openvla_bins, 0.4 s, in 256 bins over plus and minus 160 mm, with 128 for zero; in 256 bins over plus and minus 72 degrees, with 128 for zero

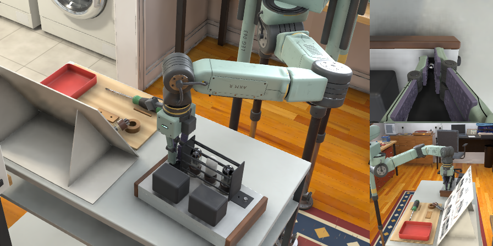R -25 79 1391, -4 76 65, 60 -50 62, 8. Base. Camera 1037, 4 -76 -65

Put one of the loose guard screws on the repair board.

128 127 127 128 128 128 12 128 128 128
